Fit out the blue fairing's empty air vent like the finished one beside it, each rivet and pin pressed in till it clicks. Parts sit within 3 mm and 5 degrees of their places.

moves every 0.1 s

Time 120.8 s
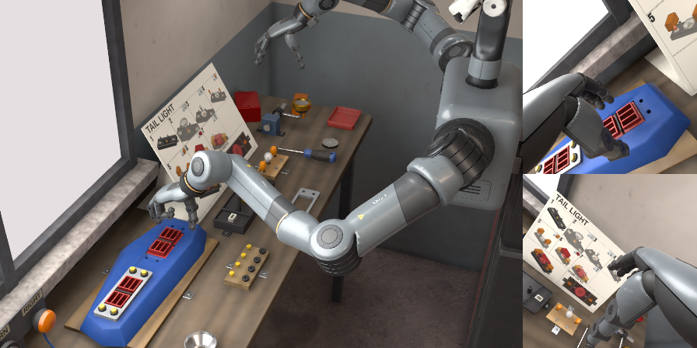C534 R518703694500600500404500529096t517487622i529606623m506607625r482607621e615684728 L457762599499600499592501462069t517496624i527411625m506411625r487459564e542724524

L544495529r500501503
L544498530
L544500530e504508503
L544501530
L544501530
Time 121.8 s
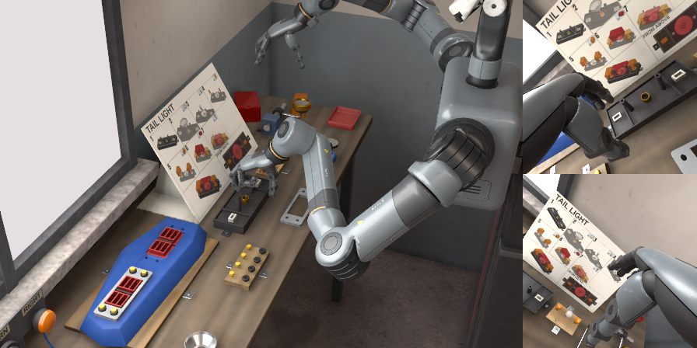C534 R518703694500600500404500529096t517487622i529606623m506607625r482607621e615683728 L505761631499600500593501462070t517497624i527411625m506411625r487460566e547736534

L543504529e501508522
L543508529e504510524
L542515528e507512524
L538522526e509513522
L530526521e510512516
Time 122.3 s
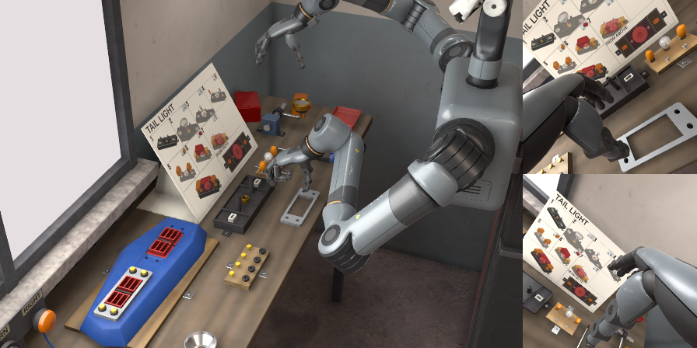C534 R518703694500600500404500529096t517487622i529606623m506607625r482607621e615684728 L527769646499600500592501462070t517497624i527411625m506411625r487460566e550742546

L522527514e510509510
L516524509e508507506
L510518506
L505510503
hold
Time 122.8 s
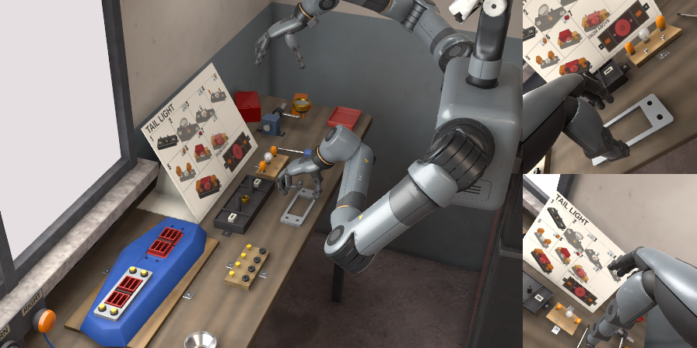C534 R518703694500600500404500529096t517487622i529606623m506607625r482607621e615683728 L534778650499600500593501462070t517497624i527411625m506411625r487460566e554745550

hold
hold
L500507498501502500500
L501515497501503501500
L501518497500502501500
L500518499
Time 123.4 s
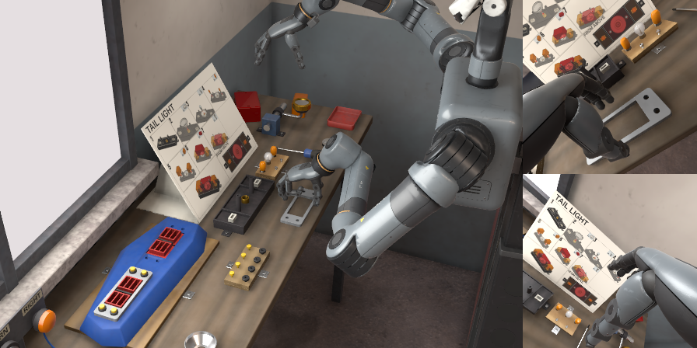C534 R518703694500600500404500529096t517487622i529606623m506607625r482607621e615683728 L534784649498600501591502459070t517497624i527411625m506411625r487460566e555746548

L500515500
L501511500
L500505500
hold
L500502499
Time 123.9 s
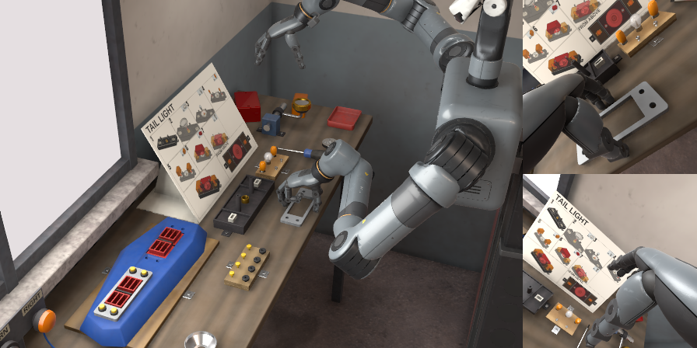C534 R518703694500600500404500529096t517487622i529606623m506607625r482607621e615683728 L534788650498600501591502459070t517497624i527411625m506411625r487460566e556747547

hold
Lt500497500i500501500m500503500
Lt500491500i499507500m500508500
Lt500488500i499511500m500511500
Lt500495500i500500499m500501500
Lt501491500i500501500m500502500r500500498
Lt501490500r500500497
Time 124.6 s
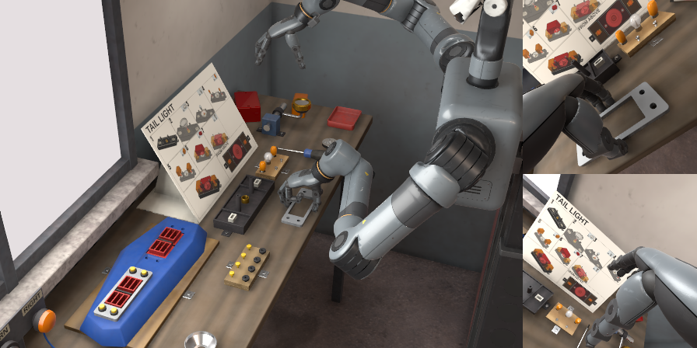C534 R518702693500600500404500529096t517487622i529606623m506607625r482607621e615683728 L534788650498600501591502459060t517492623i527416625m506417625r487460566e556747547

L499501500i500503500m500503499r500500497
L499497500t500490500i500503500m500504499r500500497
L499491500r500500497
L499483500i500504500r500500497e494495500
L498478498r500500497
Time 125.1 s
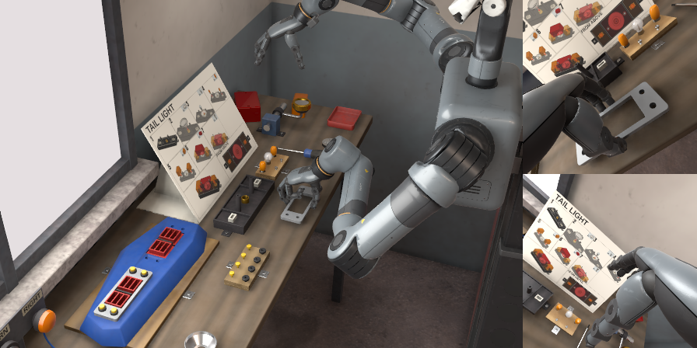C534 R518703694500600500404500529096t517487622i529606623m506607625r482607621e615683728 L534784650498600501591502459056t516490624i527417625m506417624r487460561e555746547

L488474493m500505500
L476472486r500499498
L467471481
L463471478
L460473477r500499499e487483481
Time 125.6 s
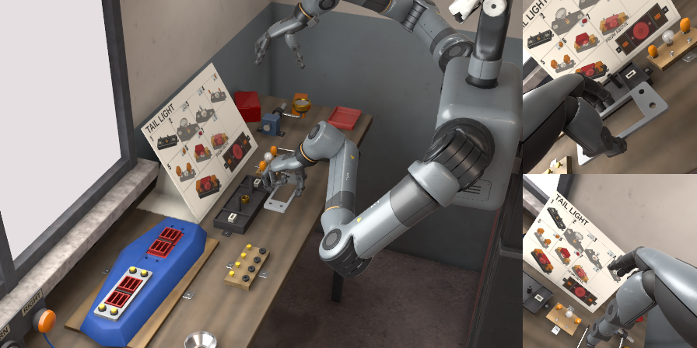C534 R518703694500600500404500529096t517487622i529606623m506607625r482607621e615683728 L520769642498600501591502459056t516490624i527417625m506417625r487459558e549740541

L458476476e488482480
L457480474e491484480
L456484473r500499499e494485481
L454489473e495486483
L454494473e496487485
